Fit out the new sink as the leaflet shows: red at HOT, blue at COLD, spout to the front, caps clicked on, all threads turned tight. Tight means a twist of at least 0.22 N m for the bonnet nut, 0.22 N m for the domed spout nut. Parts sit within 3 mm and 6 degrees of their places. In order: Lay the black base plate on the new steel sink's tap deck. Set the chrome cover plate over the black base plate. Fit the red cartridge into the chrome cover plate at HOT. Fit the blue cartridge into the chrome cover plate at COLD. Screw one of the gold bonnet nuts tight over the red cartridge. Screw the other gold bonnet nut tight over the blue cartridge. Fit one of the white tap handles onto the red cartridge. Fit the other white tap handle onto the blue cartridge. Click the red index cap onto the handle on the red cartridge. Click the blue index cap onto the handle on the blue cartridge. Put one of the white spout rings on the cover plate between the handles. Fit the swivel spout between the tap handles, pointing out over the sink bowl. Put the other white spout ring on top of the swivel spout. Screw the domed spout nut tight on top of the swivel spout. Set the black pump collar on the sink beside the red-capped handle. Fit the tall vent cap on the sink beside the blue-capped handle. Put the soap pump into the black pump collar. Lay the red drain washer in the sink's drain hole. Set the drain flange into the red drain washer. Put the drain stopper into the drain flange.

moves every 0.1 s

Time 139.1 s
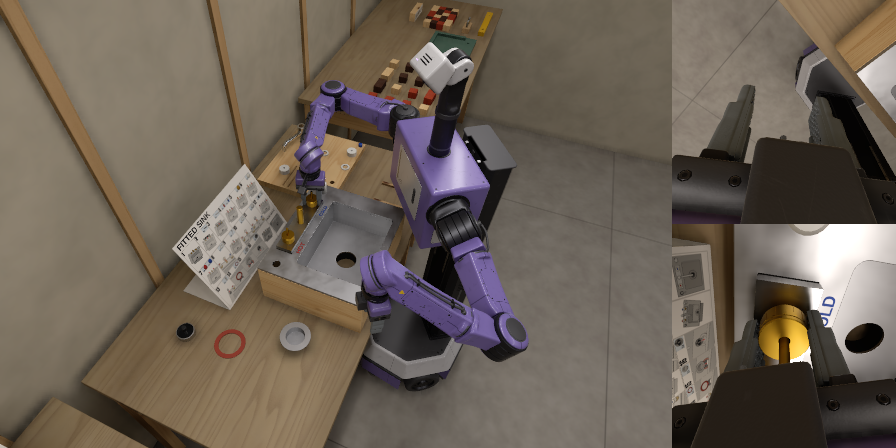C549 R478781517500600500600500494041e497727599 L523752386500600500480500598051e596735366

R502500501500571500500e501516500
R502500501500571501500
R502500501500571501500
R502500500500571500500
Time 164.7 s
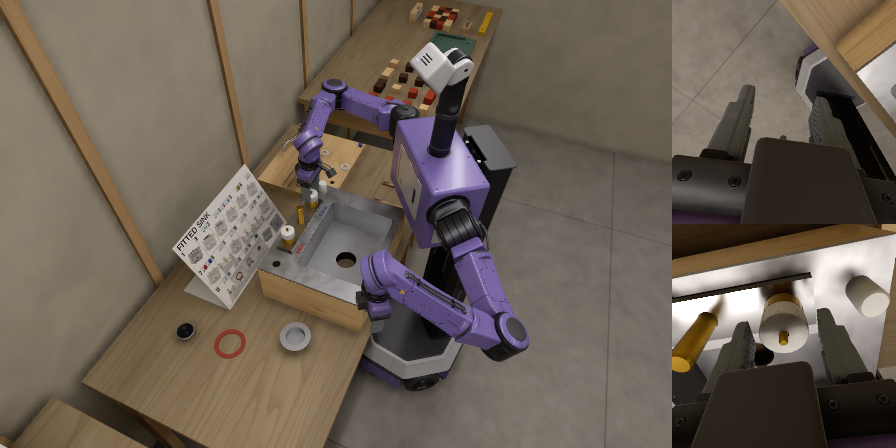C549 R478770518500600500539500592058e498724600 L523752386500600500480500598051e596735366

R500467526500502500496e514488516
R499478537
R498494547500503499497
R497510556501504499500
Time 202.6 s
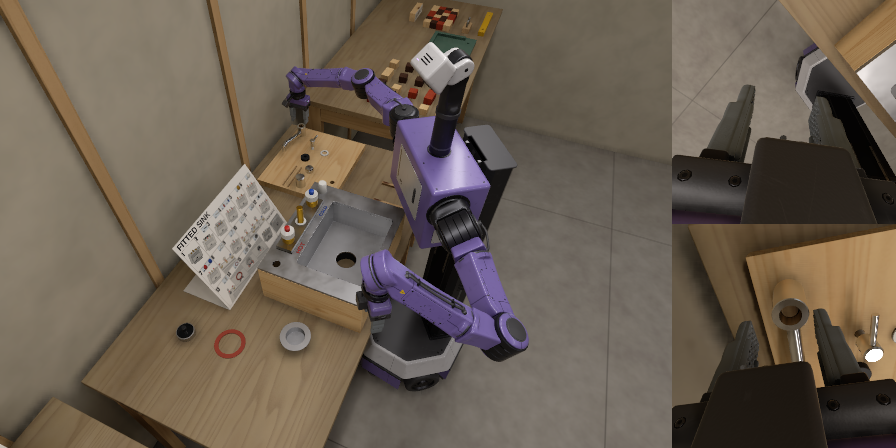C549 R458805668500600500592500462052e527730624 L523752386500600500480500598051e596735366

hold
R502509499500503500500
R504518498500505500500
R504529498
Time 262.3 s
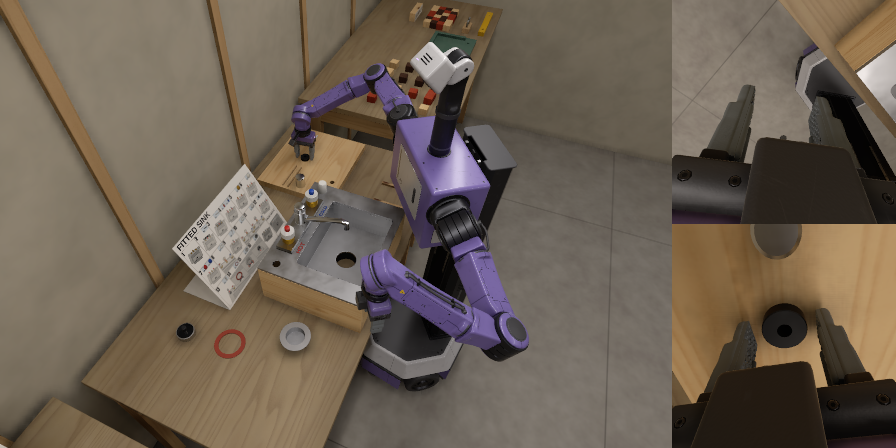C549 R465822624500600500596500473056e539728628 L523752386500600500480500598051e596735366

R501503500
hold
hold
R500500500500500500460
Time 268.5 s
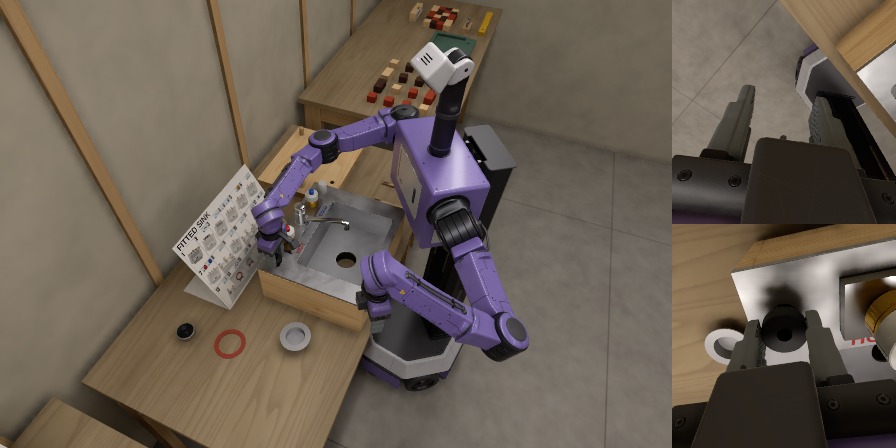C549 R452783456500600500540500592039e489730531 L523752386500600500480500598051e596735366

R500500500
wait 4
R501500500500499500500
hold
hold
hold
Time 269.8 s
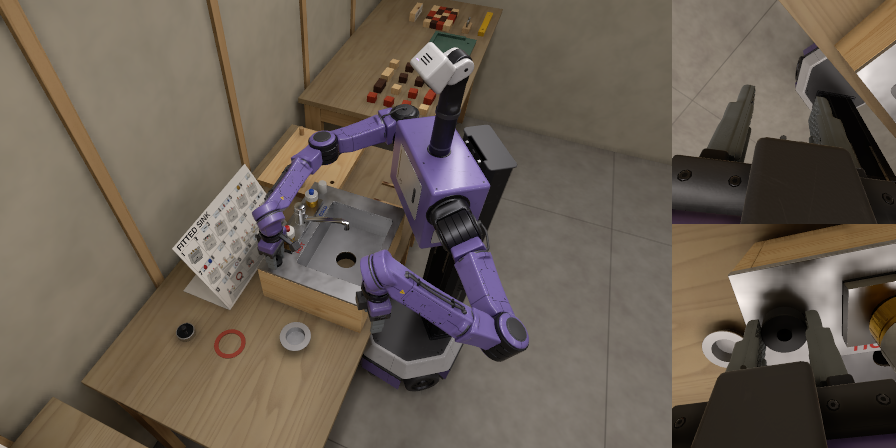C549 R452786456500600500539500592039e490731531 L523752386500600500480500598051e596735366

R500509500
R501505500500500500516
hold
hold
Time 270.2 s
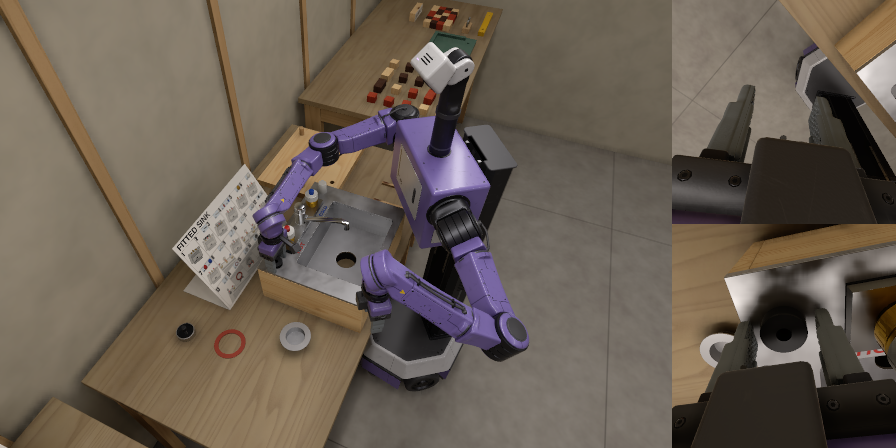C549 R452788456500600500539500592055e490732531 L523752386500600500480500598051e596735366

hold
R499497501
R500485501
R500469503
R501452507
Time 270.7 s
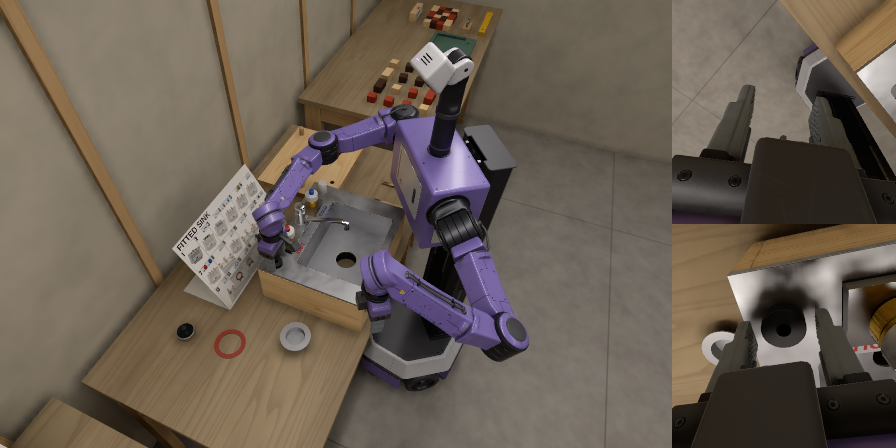C549 R452784456500600500539500592055e489730531 L523752386500600500480500598051e596735366

R501441513500501500500e495471514
R503438523e493469524
R503441533e492472532
R505451546500501500500
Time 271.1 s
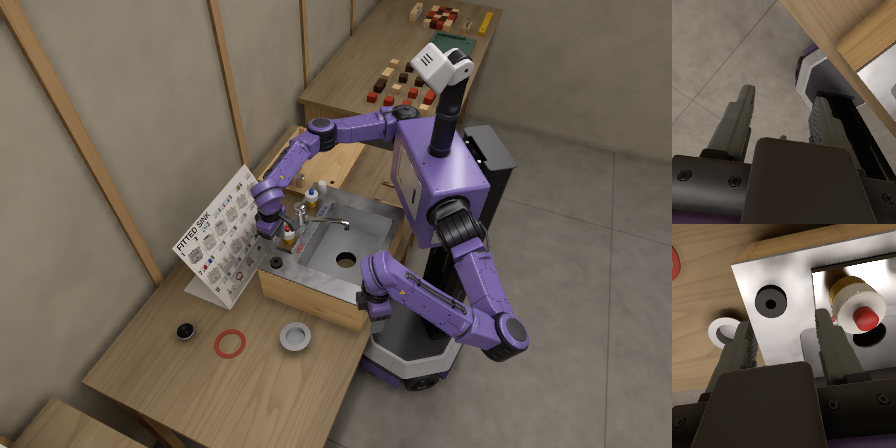C549 R453766462499600500540500592055e487721538 L523752386500600500480500598051e596735366

R505463556500502499500
R506478565
R507489569501502499500
R507501571501502499500
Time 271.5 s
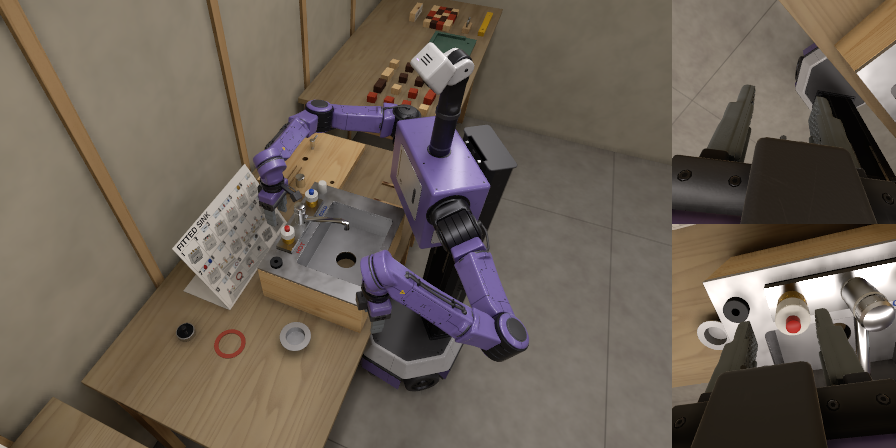C549 R454756480499600499542501591055e485717557 L523752386500600500480500598051e596735366

R507509571501502499500e508511569
R507516570501502499500
R507521569501502499500
R507525568501502499500
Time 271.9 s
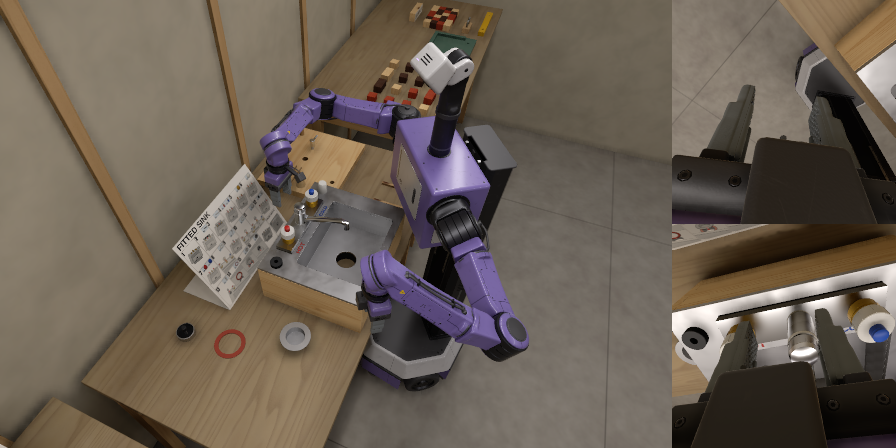C549 R456759502499600500543501590055e488721579 L523752386500600500480500598051e596735366

R507528567501502499500
R507529567501502499500
R507531566501502500500e533515554
R507531566500502500500e537515550
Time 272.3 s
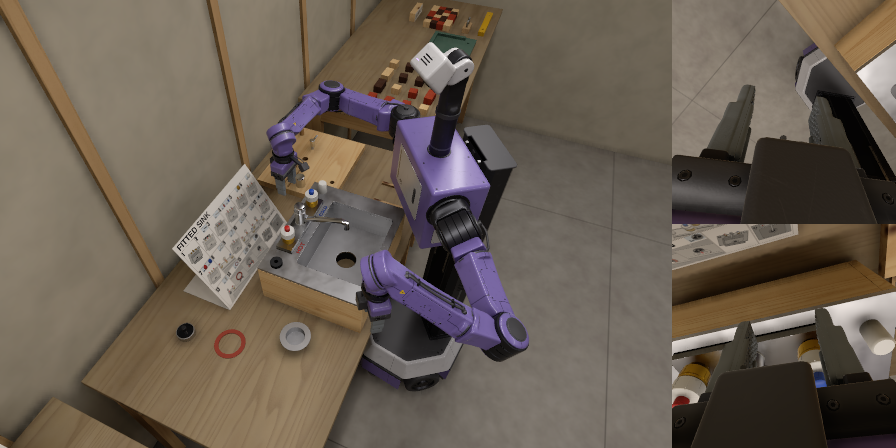C549 R457768524500600500545500589055e496725597 L523752386500600500480500598051e596735366

R507532565500502500500e539513546
R507531564500502499500e540510541
R507532564501502499500
R507533563501502499500
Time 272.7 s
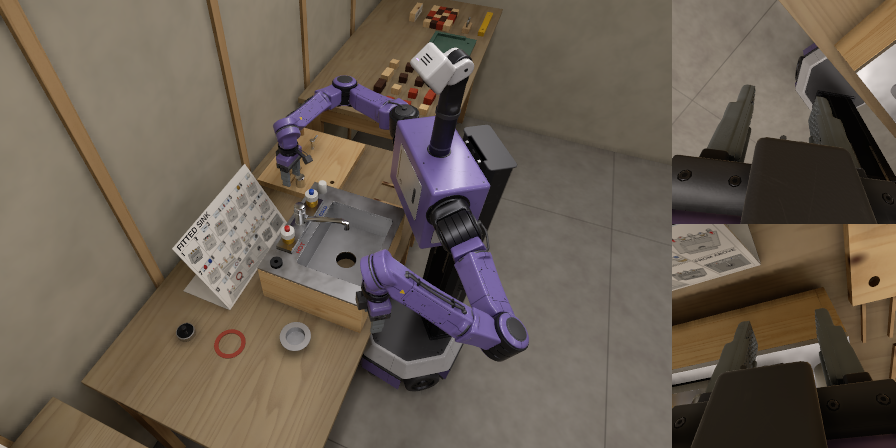C549 R459779544500600500547500588055e509729612 L523752386500600500480500598051e596735366

R506533563501502500500
R506535562500502500500
R506536562500502500500
R506538560500502500500
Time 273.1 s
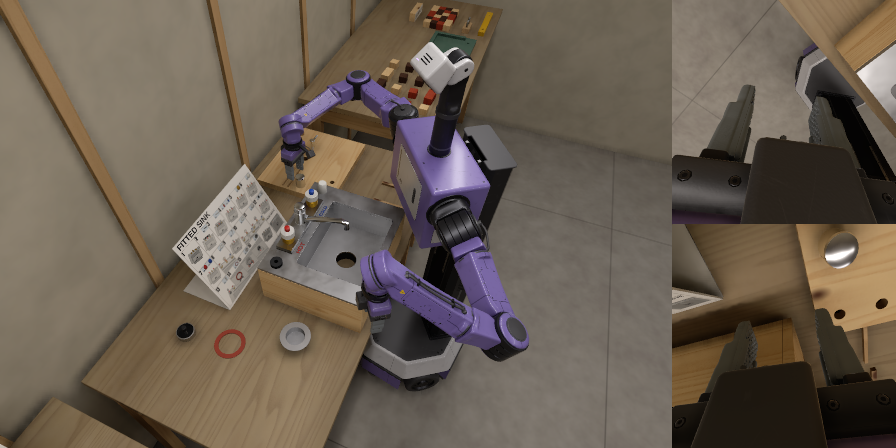C549 R461790564500600500549500587055e522729621 L523752386500600500480500598051e596735366

R505539556501502500500
R504537545
R503533532
R502522519
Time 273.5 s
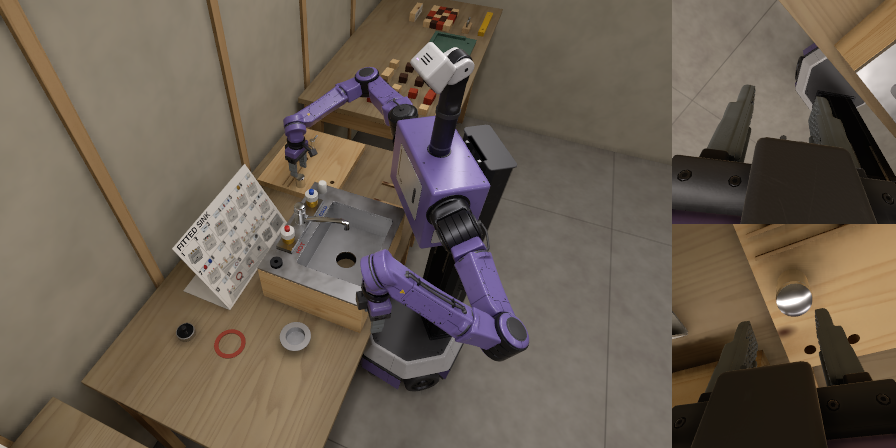C549 R462802580500600500550500586055e530729625 L523752386500600500480500598051e596735366

R501512509
R501504503
hold
hold
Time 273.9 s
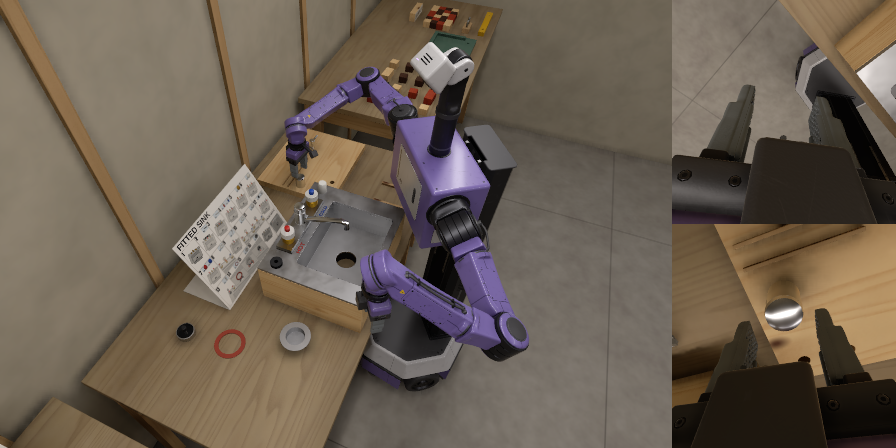C549 R462805582500600500551500586055e531729626 L523752386500600500480500598051e596735366

hold
R500509500
R500518499
R500527499
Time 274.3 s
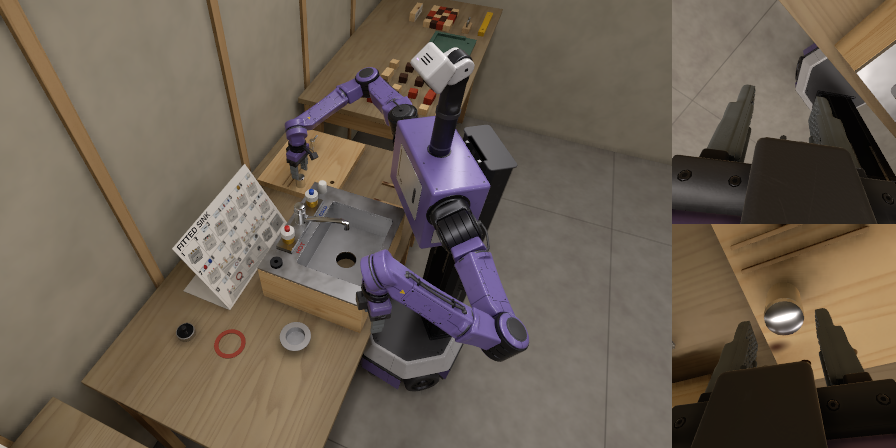C549 R462808582500600501551499586055e530729625 L523752386500600500480500598051e596735366

R500530500
R500529500
R500525500
R500517500
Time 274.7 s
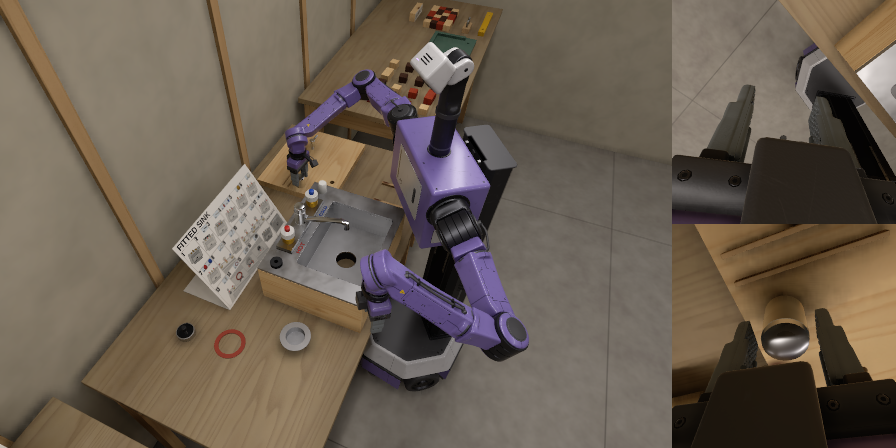C549 R462817582500600501551499586055e528731624 L523752386500600500480500598051e596735366

hold
hold
hold
hold
R500500500500500501460
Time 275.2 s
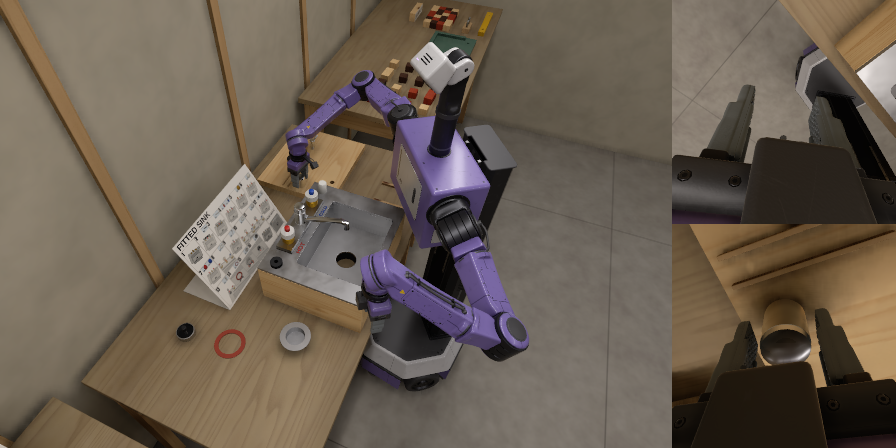C549 R462818582500600501551499586055e528732624 L523752386500600500480500598051e596735366

R500500500500500500460
R500500500500500500460
R500500500500500500490
R500491499500500500490
R501476498500500500490
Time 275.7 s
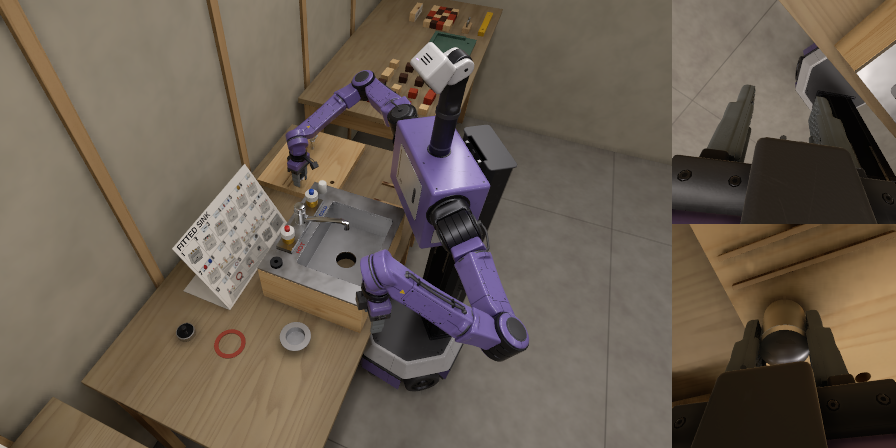C549 R462818582500600501551500586039e528732624 L523752386500600500480500598051e596735366

R503458493
R508443486500499500500
R512437478
R517436470500498499500
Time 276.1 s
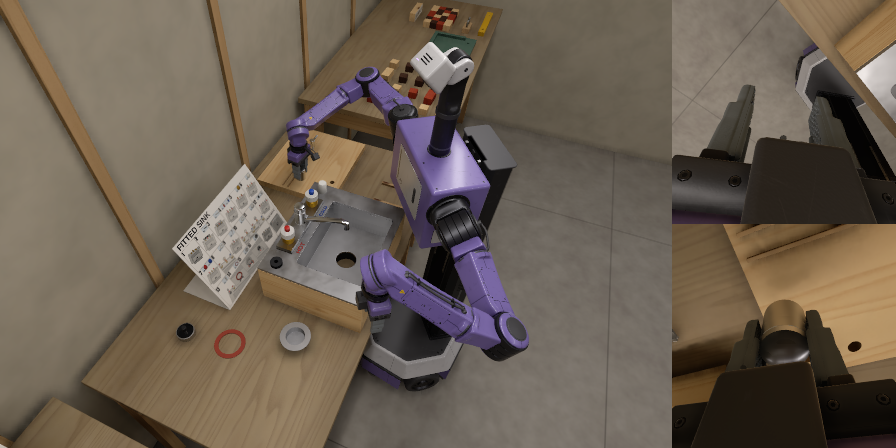C549 R464803578499600500550500587039e531729626 L523752386500600500480500598051e596735366

R521440463500497499500
R524444457500496499500
R526448452500496499500
R528452449500496499500e481499492 Le501500500
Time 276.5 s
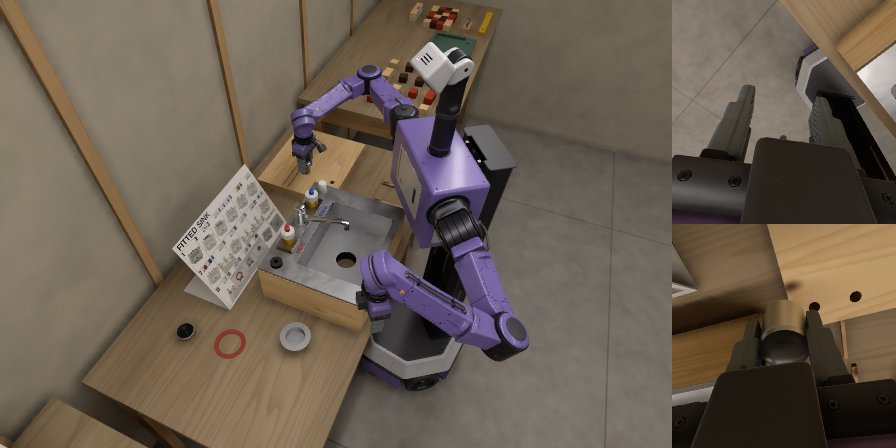C549 R471784566499600500547500588039e530727625 L523752386500600500480500598051e596735366

R529455446500496499500e476499489
R530457445499495499500e469499485
R529463446499495499500e465497482
R527472450500496500500e465497480
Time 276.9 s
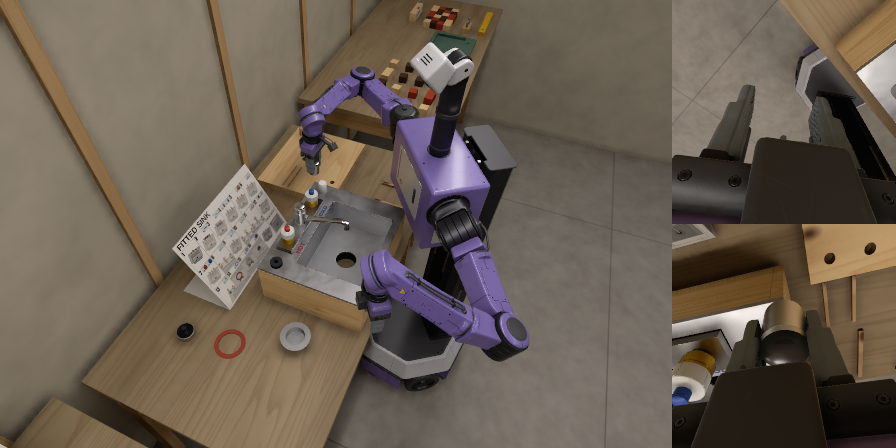C549 R480770549499600500543500590039e522726621 L523752386500600500480500598051e596734366

R523486458500497500500e469499481
R516501471500498500500e479502485
R510509483e489505492
R505509492
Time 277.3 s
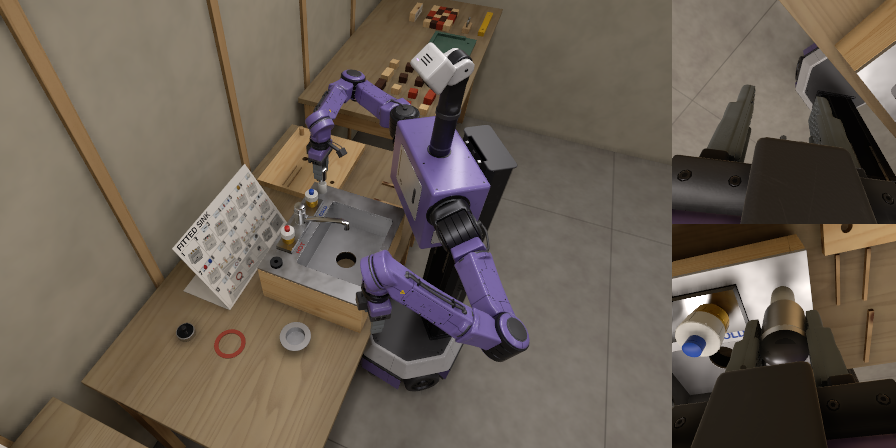C549 R486768538499600501540499592039e514726616 L523752386500600500480500598051e596734366

hold
hold
hold
hold
R500502500
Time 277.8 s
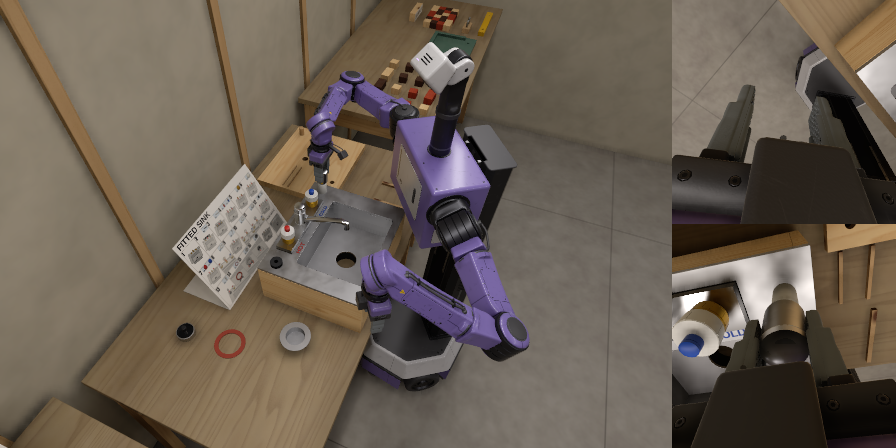C549 R487769537500600500540500592039e513727616 L523752386500600500480500598051e596734366

R500504501
R500506501
R500506501
R500506500
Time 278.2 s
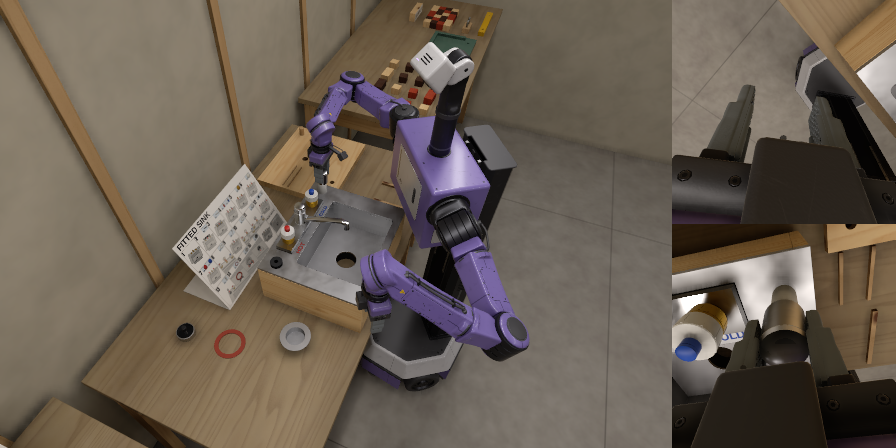C549 R487771537500600500540500592039e514727616 L523752386500600500480500598051e596734366

R500506500
R500507500
R500508500
R500513500
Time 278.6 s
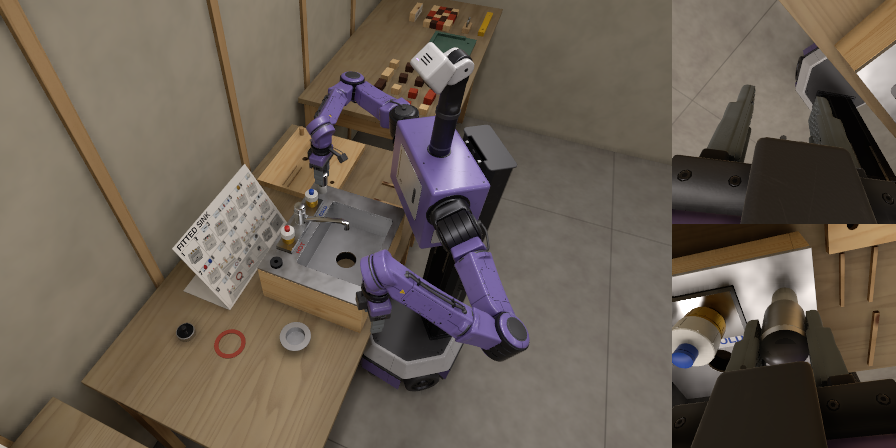C549 R487773537500600500540500592039e514728616 L523752386500600500480500598051e596734366

R500519500
R500524500
R500525500
R500520500
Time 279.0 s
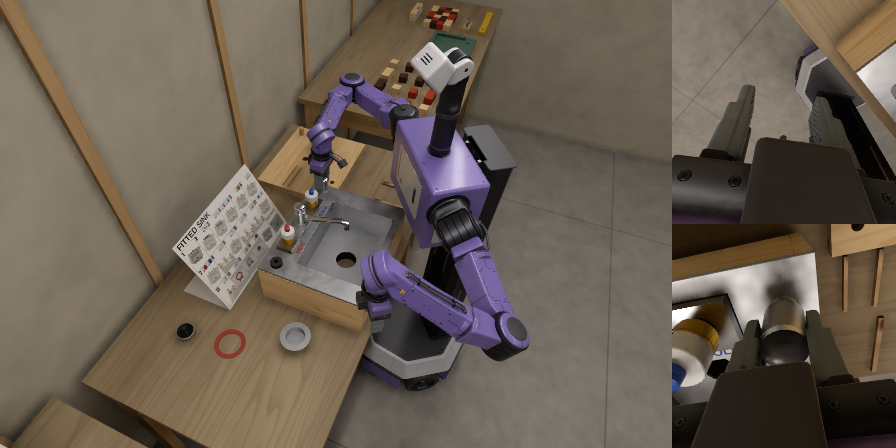C549 R487780537500600501540500592039e514730616 L523752386500600500480500598051e596734366

R500513500
R500509500
R500507500
R500507500
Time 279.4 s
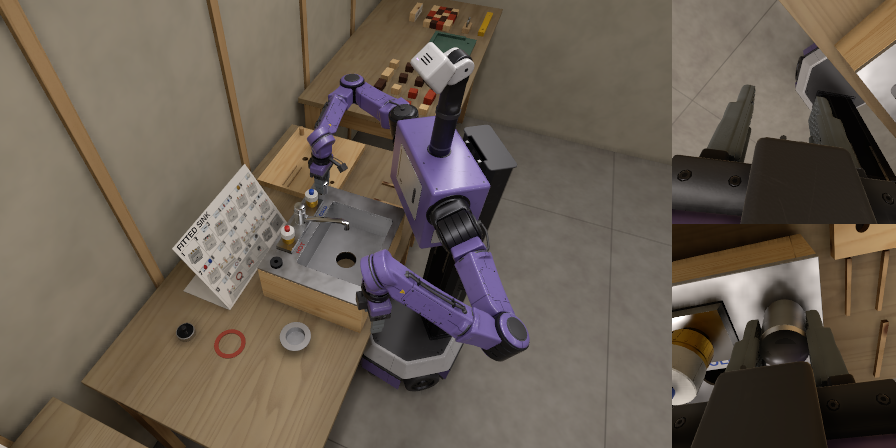C549 R487783537500600500540500592039e515731617 L523752386500600500480500598051e596734366

R500509500
hold
hold
R500508500500499499500
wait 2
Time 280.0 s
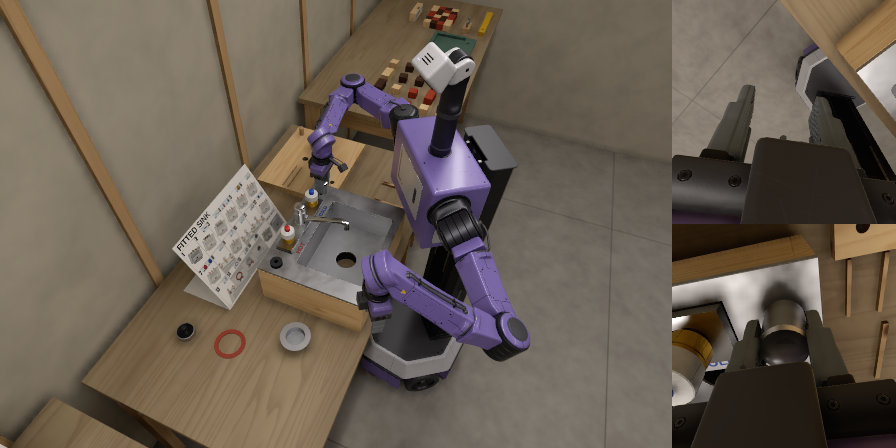C549 R487783538499600500540500592039e515731617 L524752386500600500480500598051e596734366

hold
R500504500
R500500500
R500498500
R500497499
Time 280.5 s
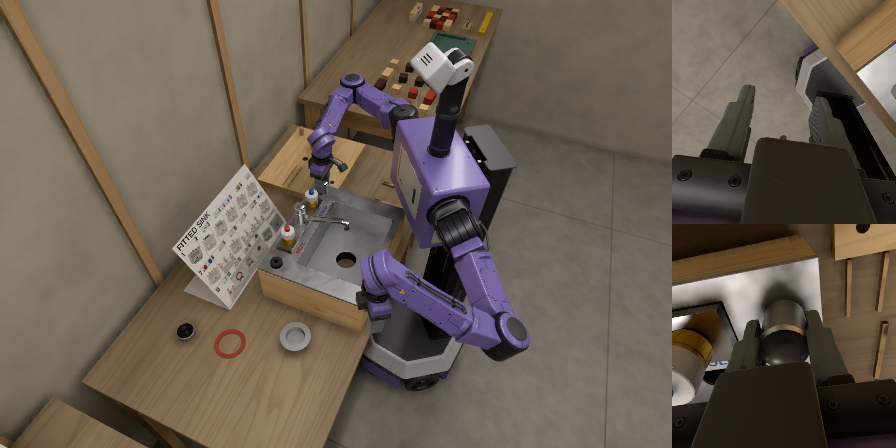C549 R487783538499600500539500592039e515731617 L523752386500600500480500598051e596734366

hold
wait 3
R500498500
R500499500
R500500500
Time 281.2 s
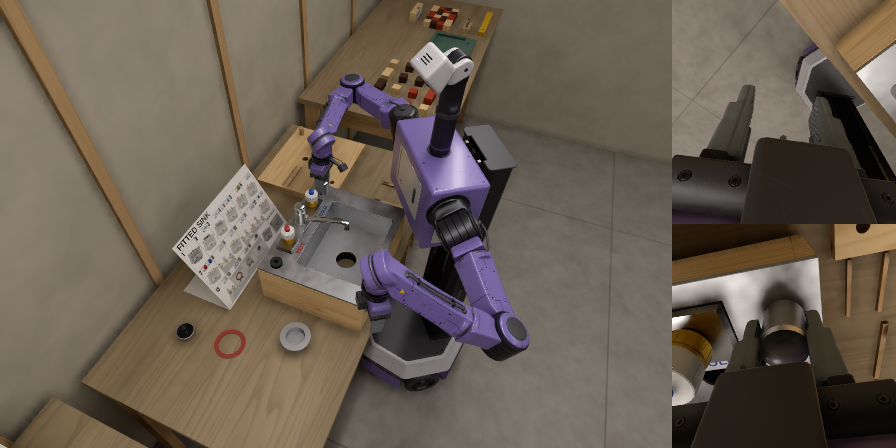C549 R487783538499600500539500592039e515730617 L523752386500600500480500598051e596734366

R500500500500500499515
hold
hold
hold
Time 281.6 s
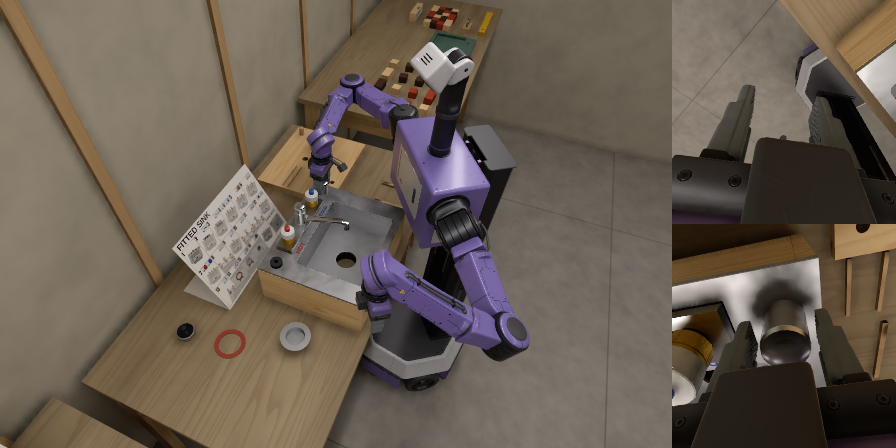C549 R487783538500600500539500592054e515730617 L523752386500600500480500598051e596734366

R500497500500500500500
R500484500
R498468502500501500500
R495455506500503500500e501489501
